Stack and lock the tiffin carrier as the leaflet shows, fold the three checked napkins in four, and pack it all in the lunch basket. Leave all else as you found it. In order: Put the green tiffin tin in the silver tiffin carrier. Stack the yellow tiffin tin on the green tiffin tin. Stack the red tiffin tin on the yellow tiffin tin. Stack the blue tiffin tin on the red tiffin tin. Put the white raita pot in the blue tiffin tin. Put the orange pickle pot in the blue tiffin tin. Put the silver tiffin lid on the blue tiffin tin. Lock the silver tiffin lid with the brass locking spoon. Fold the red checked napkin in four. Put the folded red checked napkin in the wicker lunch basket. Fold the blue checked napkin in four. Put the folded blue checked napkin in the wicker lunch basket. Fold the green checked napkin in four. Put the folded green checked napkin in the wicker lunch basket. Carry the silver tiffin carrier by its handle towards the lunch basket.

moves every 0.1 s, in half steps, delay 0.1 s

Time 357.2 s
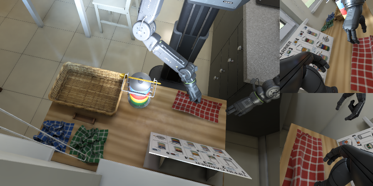C565 R586741358500600500569499428046t513510605i520568605m505569605r492534555l482533550e512672416 L626718331500600499591501541043t513487604i520431605m506432605r492466555l482467550e686615363

R532484490500462500500t499500500 L492442459500514500500t500497500i500505500m500505500r500501500l500501500e469438466
R532484490500464500500m500499500 L492442459500514500500i500505500r500500501l500500501e475446474
R532484490501464498500m500499500l500501500 L491442461501514498500t500498500i500502500m500501500r500500501l500500501e483458486
R532484490501462498500t501505500i500497500m500497500 L491444464501512498500t500492499i500503499m500503499r500499498l500499499e491466489
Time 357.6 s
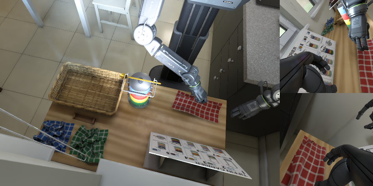C565 R591739356500600499582499443047t512510605i520569605m505569605r492534555l482532550e513668408 L625709324499600499594501535035t513484604i520436606m505436605r492466556l482467550e682606359

R530484489500462500500t500501500i500499500m500499500 L492448467500512497500t500501500i500501500m500501500r500500499l501500500e492472494
R526486491500468500500t501504500i500497500m500498500 L493456471500510497500t500497500i500504500m500503500l501500499e492480494
R519488493500476500500t500499500i500500501m500501500 L495464478501508498500t500503500i500501500r500500501l500500501e495486496
Ri500501500 L496476486t500497500i500501500m500501500e497492497
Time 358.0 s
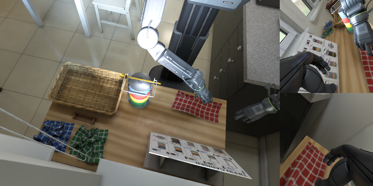C565 R596737354500600500592500461041t513513605i520567605m505567605r492534555l482533550e515663397 L624701318500600499596500528029t513480604i520439605m505438605r492466555l482467550e681601357

Rt500498500i500501500m500501500e504490483 L497488497500502500500t500502500m500501500e495496496
Li500501500
Li500501500
hold
